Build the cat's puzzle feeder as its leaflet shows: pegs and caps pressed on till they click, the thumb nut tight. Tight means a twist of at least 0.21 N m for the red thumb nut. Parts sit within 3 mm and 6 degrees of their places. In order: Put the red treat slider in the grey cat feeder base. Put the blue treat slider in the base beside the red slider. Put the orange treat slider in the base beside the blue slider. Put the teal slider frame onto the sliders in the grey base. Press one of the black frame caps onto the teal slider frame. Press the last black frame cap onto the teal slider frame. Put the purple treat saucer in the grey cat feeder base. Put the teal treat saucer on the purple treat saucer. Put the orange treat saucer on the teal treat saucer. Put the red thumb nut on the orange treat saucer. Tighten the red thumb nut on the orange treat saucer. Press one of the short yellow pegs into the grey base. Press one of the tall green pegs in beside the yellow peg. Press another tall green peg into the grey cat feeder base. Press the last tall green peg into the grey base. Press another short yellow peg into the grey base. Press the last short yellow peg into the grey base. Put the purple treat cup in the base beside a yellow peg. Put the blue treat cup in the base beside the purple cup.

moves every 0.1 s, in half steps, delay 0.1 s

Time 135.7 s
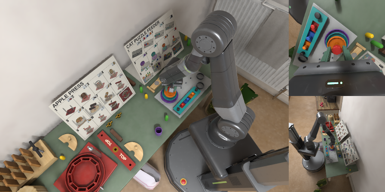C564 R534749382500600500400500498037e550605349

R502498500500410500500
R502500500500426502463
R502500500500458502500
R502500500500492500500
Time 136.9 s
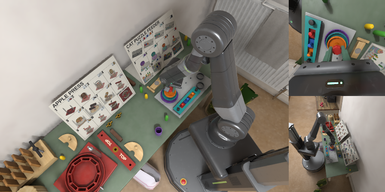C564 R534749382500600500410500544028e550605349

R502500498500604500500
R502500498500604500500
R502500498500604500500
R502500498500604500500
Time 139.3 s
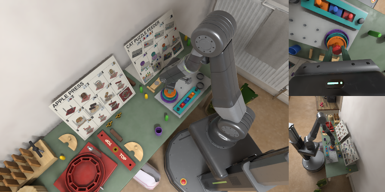C564 R534749382500600500464500407028e550606349

hold
hold
R500498500
hold
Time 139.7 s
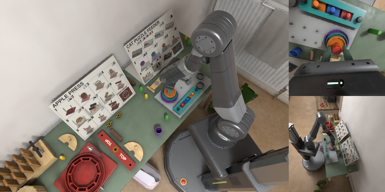C564 R534749382500600500462500407037e550605349

hold
hold
R502500500500470500500
R502500498500436500500
R502498498500414502500
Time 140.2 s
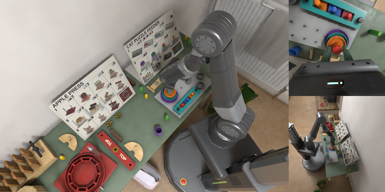C564 R534749382500600500471500404037e550606349

R502498500500402502500
R502498500500398500500
R500500500500396500500
R500500500500396500500
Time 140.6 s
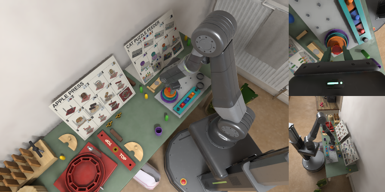C564 R534749382500600500541500409037e550605349

R502498500500396500500
R502498498500396500500
R502500498500396500500
R502500500500396500500
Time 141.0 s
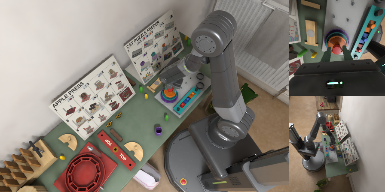C564 R534749382500600500594500466037e550605349

R502498500500396500500
R502498500500396500500
R502500500500396500500
R502500500500396500500
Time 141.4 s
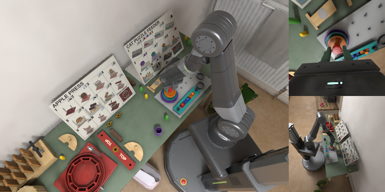C564 R534749382500600500590500544037e550605349

R500498498500396500500
R500498498500396500500
R502500500500396500500
R502500500500396500500
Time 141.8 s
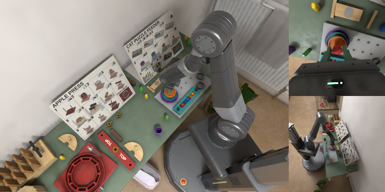C564 R534749382500600500531500595037e550605349

R502498500500398500500
R502498500500398502500
R502500500500396502500
R502500498500396500500
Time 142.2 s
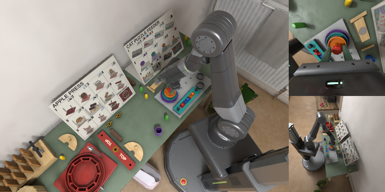C564 R534749382500600500455500589037e550605349

R502498498500396500500
R500498500502396500500
R502498500502396500500
R502500500500396500500
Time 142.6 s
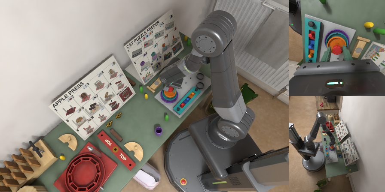C564 R534749382500600500404500529037e550605349

R502500500500398500500
R502498500500410500500
R502498498500426500500
R500500500500458500500
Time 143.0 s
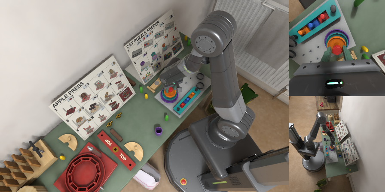C564 R534749382500600500410500456037e550605349

R500500500500486500500
hold
R502498498500500500463
hold
